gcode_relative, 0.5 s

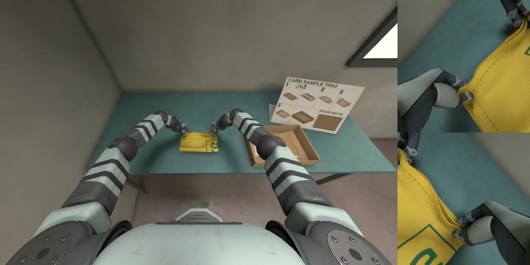R 614 -92 831, -27 14 -95, 96 15 -25, 0, tips 13 29 104, 19 41 105, 3 41 106, -11 38 102. L 606 90 829, -26 -14 -96, -96 13 24, 0, tips 15 -38 103, 18 -48 106, 4 -44 105, -10 -40 103. Base. Head 0 55. Camera 129 0 1548, 57 0 -82, 0 -100 0

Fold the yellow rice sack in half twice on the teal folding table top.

T1 G91 G1 X0.0 Y0.0 Z0.0 A0.0 B0.0 C0.0 S47.1
T1 M100 (thumb) -6.3 -62.5 27.5
T1 M100 (index) 4.0 56.0 17.0
T1 M100 (middle) -1.5 43.6 8.1
T1 M100 (ring) -0.8 29.4 -0.3
T2 G91 G1 X-0.1 Y0.0 Z0.9 A0.0 B0.0 C0.0 S46.5
T2 M100 (thumb) -2.8 44.0 8.3
T2 M100 (index) 1.1 -35.9 5.7
T2 M100 (middle) -1.0 -28.9 3.6
T2 M100 (ring) -0.8 -28.1 -0.2
